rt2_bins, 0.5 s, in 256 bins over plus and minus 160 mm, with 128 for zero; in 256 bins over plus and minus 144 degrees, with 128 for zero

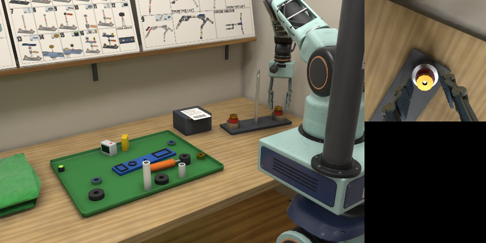R 547 -380 77, 0 0 -100, -80 -60 0, 50. Base. Camera -451 705 568, 79 -49 -36, -53 -85 -2

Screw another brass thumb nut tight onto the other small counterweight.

0 129 129 128 128 128 181 162 128 128 128
